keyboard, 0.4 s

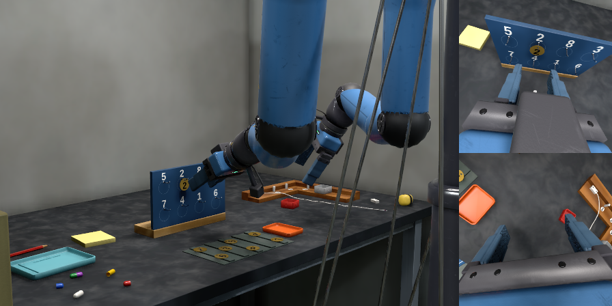R 194 297 1618, -47 85 25, -10 -34 94, 94. L -62 298 1463, -59 55 59, 70 -1 71, 46. Camera 1281, 0 15 99, 100 0 0

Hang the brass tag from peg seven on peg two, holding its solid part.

L> d32 r29 s30
